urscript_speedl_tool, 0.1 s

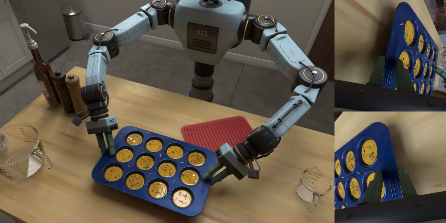R -214 733 548, 21 77 -61, -81 48 32, 30. L 133 735 439, -73 63 -26, -68 -68 26, 21. Camera 795, 0 70 72, 100 1 0

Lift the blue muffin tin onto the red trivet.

speedl(in_tool([-0.094, -0.080, -0.006, 0.07, -0.10, -0.14]), a=5) # right
rq_move(207) # right
speedl(in_tool([-0.086, -0.059, -0.120, 0.09, 0.14, -0.13]), a=5) # left
rq_move(218) # left
